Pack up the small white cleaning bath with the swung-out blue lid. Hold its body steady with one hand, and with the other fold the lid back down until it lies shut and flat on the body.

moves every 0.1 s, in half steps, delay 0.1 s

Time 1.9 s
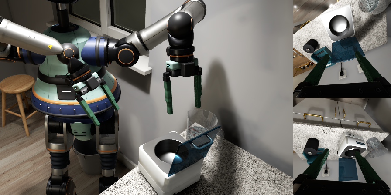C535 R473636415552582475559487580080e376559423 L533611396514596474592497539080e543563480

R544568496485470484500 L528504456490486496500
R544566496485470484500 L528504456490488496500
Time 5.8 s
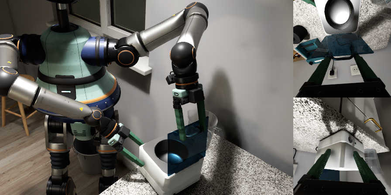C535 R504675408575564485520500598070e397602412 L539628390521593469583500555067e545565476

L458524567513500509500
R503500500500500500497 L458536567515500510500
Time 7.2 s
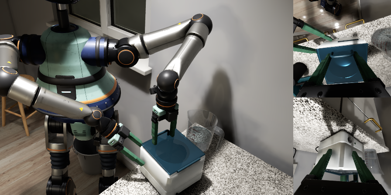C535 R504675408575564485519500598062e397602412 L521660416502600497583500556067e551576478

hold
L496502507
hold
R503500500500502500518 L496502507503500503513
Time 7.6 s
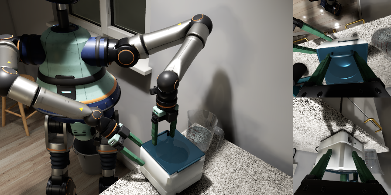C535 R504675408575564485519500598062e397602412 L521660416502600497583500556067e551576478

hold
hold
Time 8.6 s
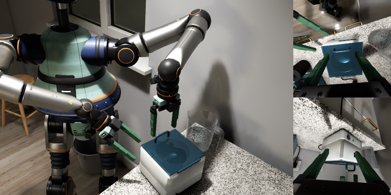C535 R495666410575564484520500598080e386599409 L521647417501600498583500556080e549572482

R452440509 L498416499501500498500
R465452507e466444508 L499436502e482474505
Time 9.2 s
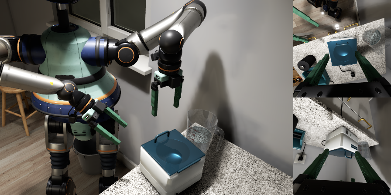C535 R484652413575564484520500598080e375586409 L520628418501600498583500556080e545565485

hold
R500500500
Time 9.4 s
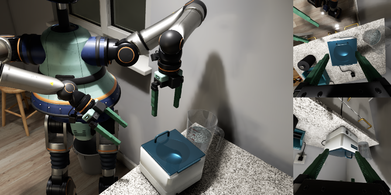C535 R484652412575564484520500598080e375586409 L520628418501600498583500556080e545565485

hold
hold
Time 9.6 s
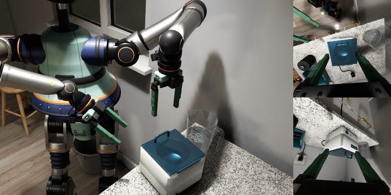C535 R484652413575564484520500598080e375586409 L520628418501600498583500556080e545565485

hold
hold
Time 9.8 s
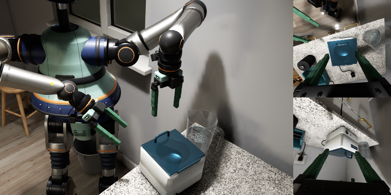C535 R484652412575564484520500598080e375586409 L520628418501600499583500556080e545565485

hold
hold
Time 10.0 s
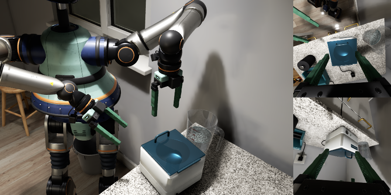C535 R484652412575564484520500598080e375585409 L520628418501600499583500556080e545565485

done
